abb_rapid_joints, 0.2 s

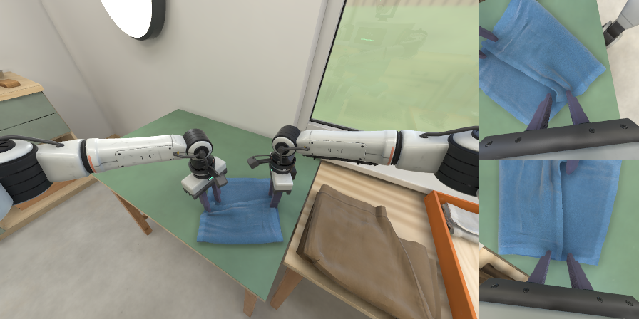R joints 88 25 -105 83 -92 73 -31, 521 -117 23, 5 0 -100, 100 0 5, 40. L joints 84 25 -98 87 -96 76 -67, 500 93 24, 4 -4 -100, -76 64 -5, 37. Torso joints 292. Base. Head 0 41. Camera 154 0 529, 75 0 -66, 0 -100 0
T_ROB_R: MoveAbsJ [88.4,24.7,-105.1,83.1,-92.3,72.6,-30.5], vmax, fine, tool0;
T_ROB_R: g_MoveTo 39.9;
T_ROB_L: MoveAbsJ [83.9,25.1,-98.4,86.9,-96.2,75.9,-67.0], vmax, fine, tool0;
T_ROB_L: g_MoveTo 37.1;
Set_torso [291.6];
Set_base [0.0,0.0,0.0];
Set_head [0.1,41.2];

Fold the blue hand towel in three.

T_ROB_R: MoveAbsJ [88.0,24.6,-105.2,82.8,-92.5,72.2,-30.6], vmax, fine, tool0;
T_ROB_L: MoveAbsJ [83.5,25.0,-98.5,86.7,-96.5,75.5,-67.1], vmax, fine, tool0;
